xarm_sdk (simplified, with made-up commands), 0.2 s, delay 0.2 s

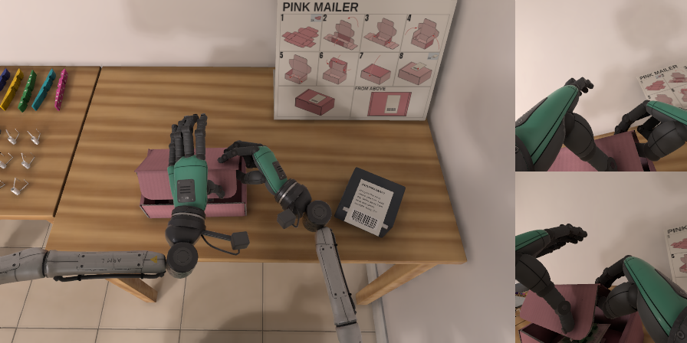R 608 -71 140, 23 91 -35, 80 2 60, 2, tips 15 37 123, 23 53 124, 7 56 124, -10 43 56, -22 42 51. L 598 -51 186, 81 -22 -54, -57 -19 -80, 96, tips 15 36 106, 21 -129 107, 4 -131 108, -13 -131 105, -30 -124 85. Base. Camera 228 -143 781, 49 0 -87, 0 -100 0
right.set_servo_cartesian([608.1, -71.0, 139.7, 119.9, -46.0, 143.0])
right.set_gripper_position(18)
right.move_thumb(14.5, 37.1, 123.3)
right.move_index(23.2, 52.7, 124.4)
right.move_middle(7.4, 55.6, 123.6)
right.move_ring(-10.3, 43.1, 56.0)
right.move_little(-21.6, 42.2, 51.1)
left.set_servo_cartesian([598.3, -51.1, 185.8, -124.0, -16.5, -94.4])
left.set_gripper_position(850)
left.move_thumb(14.9, 36.3, 106.3)
left.move_index(21.3, -129.5, 107.1)
left.move_middle(3.8, -130.6, 108.2)
left.move_ring(-12.7, -130.7, 104.5)
left.move_little(-30.3, -123.9, 84.8)
base.move(0.0, 0.0, 0.0)

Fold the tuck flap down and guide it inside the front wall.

right.set_servo_cartesian([606.7, -70.9, 137.0, 119.3, -45.4, 143.5])
right.set_gripper_position(0)
right.move_thumb(25.2, 64.7, 109.4)
right.move_index(20.9, 44.1, 120.4)
right.move_middle(5.1, 36.8, 112.7)
right.move_ring(-10.8, 43.4, 56.0)
right.move_little(-21.2, 42.2, 51.2)
left.set_servo_cartesian([612.6, -50.9, 180.0, -123.6, -16.4, -94.4])
left.move_thumb(14.1, 35.4, 107.1)
left.move_index(20.6, -129.3, 106.9)
left.move_middle(3.8, -129.7, 108.1)
left.move_ring(-12.4, -130.1, 104.3)
left.move_little(-30.6, -124.8, 83.3)
base.move(-0.2, 0.0, 0.0)
